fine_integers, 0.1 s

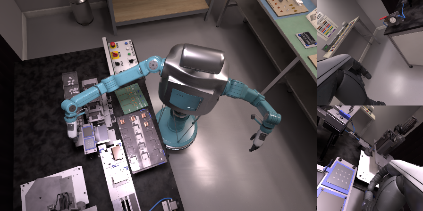R 570 -554 370, 5 2 -100, 95 30 5, 0, tips 18 37 106, 19 54 108, 6 45 64. L 265 465 412, 0 0 -100, -100 -1 0, 39, tips 15 -10 124, 15 -84 125, 6 -44 74. Base. Camera 811 -28 1634, -44 -9 -89, -32 95 6
56958,-55445,37006,18431,25025,669,0,1780,3650,10606,1931,5373,10797,633,4463,6381,26535,46502,41212,-22294,22128,-34,3905,1508,-984,12411,1480,-8398,12527,609,-4379,7411,0,0,0

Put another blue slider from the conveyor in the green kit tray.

54318,-52256,39005,16477,26495,681,0,1864,4257,10296,2001,4856,10469,634,4466,6372,26508,46503,41216,-22293,22126,-39,3922,1443,-928,12413,1492,-8342,12528,611,-4380,7422,10,4,0
